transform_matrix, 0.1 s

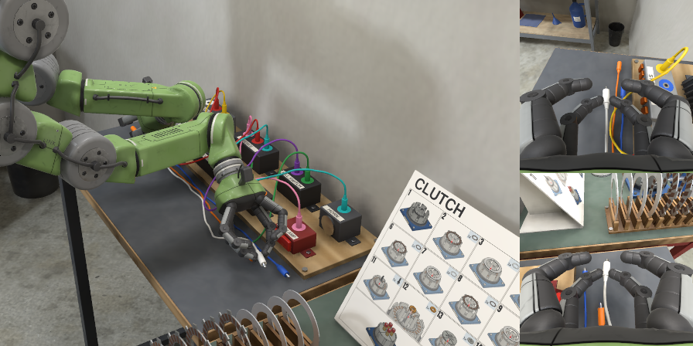R 419 -322 73, -8 -82 -57, -100 9 0, 36, tips 18 -26 131, 18 26 130, -18 10 144, -18 -13 146. L 430 240 74, -7 81 -58, 100 10 1, 36, tips 18 26 131, 18 -26 130, -18 -11 145, -18 12 145. Base. Camera -161 -1246 904, 45 72 -52, 85 -53 1
right matrix: -0.052 -0.996 -0.079 0.419 -0.570 0.094 -0.816 -0.322 0.820 0.003 -0.572 0.073; gripper: 0.036; thumb: 0.018 -0.026 0.131; index: 0.018 0.026 0.130; middle: -0.018 0.010 0.144; ring: -0.018 -0.013 0.146
left matrix: -0.059 0.995 -0.075 0.430 0.575 0.096 0.813 0.240 0.816 0.005 -0.578 0.074; gripper: 0.036; thumb: 0.018 0.026 0.131; index: 0.018 -0.026 0.130; middle: -0.018 -0.011 0.145; ring: -0.018 0.012 0.145
base: 0.000 0.000 0.000

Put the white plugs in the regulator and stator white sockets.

right matrix: -0.063 -0.995 -0.082 0.419 -0.577 0.103 -0.810 -0.317 0.815 -0.004 -0.580 0.075; thumb: 0.018 -0.026 0.130; index: 0.018 0.026 0.131; middle: -0.018 -0.002 0.139; ring: -0.018 0.003 0.138
left matrix: -0.071 0.994 -0.078 0.431 0.588 0.104 0.802 0.241 0.806 0.011 -0.592 0.077; gripper: 0.037; middle: -0.018 0.002 0.139; ring: -0.019 0.000 0.140
